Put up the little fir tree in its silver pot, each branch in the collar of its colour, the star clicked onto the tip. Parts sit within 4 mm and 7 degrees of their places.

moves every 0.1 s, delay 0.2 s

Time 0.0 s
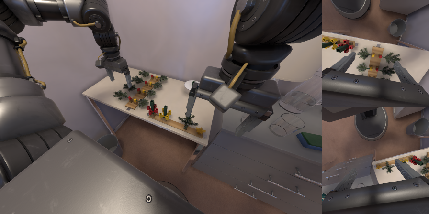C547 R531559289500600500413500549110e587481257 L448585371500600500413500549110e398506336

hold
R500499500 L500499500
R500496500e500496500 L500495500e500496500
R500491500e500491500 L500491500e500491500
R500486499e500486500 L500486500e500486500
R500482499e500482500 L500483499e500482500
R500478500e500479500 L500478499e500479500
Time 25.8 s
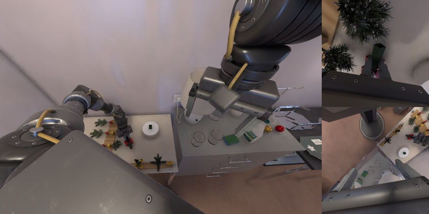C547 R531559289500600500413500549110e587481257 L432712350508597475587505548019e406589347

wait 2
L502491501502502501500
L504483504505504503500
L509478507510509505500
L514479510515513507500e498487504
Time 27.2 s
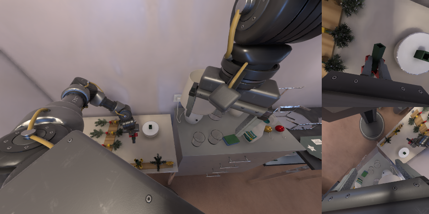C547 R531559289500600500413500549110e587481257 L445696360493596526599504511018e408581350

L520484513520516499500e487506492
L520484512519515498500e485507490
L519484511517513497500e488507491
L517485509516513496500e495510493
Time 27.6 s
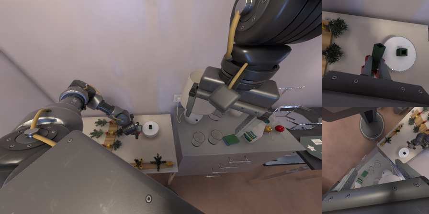C547 R531559289500600500413500549110e587481257 L454689365502585552599504490018e405583348

L517485509516513496500e502514495
L518484510517513495500e505520494
L520482512518514493500e505526490
L522481512519516492500e500527486
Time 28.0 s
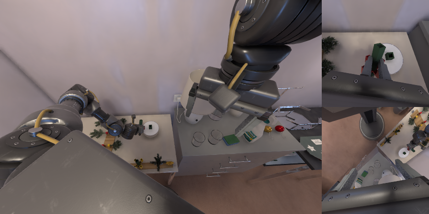C547 R531559289500600500413500549110e587481257 L461683369516572567596503473018e403587346

L523480511520517491500e496527483
L524480511520517490500e493524482
L524480510520517488500e493521482
L522484508517515488500e495518484
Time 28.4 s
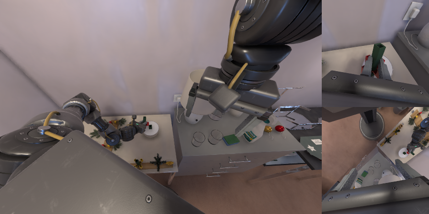C547 R531559289500600500413500549110e587481257 L470676373538552577589502454018e403596341

L519489506514513490500e498516487
L513499504510510493500e500516488
L507509501e503515490
L502511499
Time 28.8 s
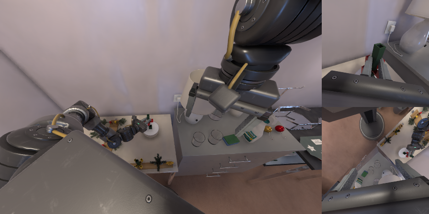C547 R531559289500600500413500549110e587481257 L478671376558529576579501439018e401603335

hold
hold
L500500500
hold
hold
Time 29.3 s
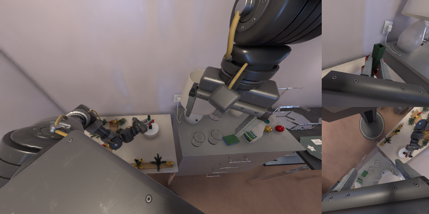C547 R531559289500600500413500549110e587481257 L479674376561526575577501437018e401608332

hold
L501504500
L501509500
L501513500
L500514500
L500513500
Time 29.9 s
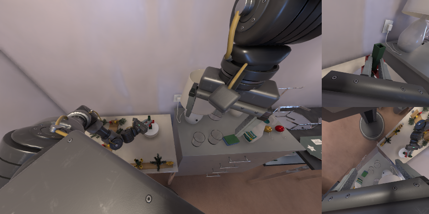C547 R531559289500600500413500549110e587481257 L479677376561525575577501436018e402609332

L500512499
L500510499
L500508500
L500504500
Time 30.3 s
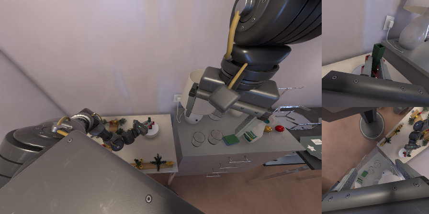C547 R531559289500600500413500549110e587481257 L479682376561526575577501437018e405612330

hold
hold
L500500500500500500520
hold
L500499500
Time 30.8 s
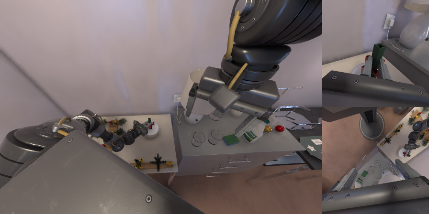C547 R531559289500600500413500549110e587481257 L479683376561525575577501437018e406614329

hold
L500498500
L499497498
L494493491
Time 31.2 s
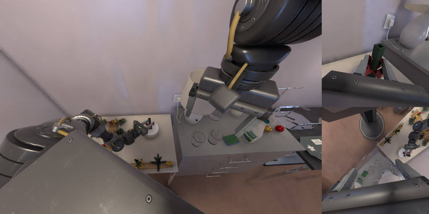C547 R531559289500600500413500549110e587481257 L479683376561525575577501437038e406614329

L486490483499501500500
L476490475497503502500
L468492470494506506500e468473501
L460497465490510510500e462460503
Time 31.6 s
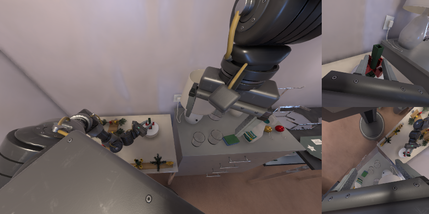C547 R531559289500600500413500549110e587481257 L476681373561526575577501436038e402612329

L453500462487513513497e455450499
L447503460485515516500e449443490
L446504459484517518500e452441486
L444505457484517520500
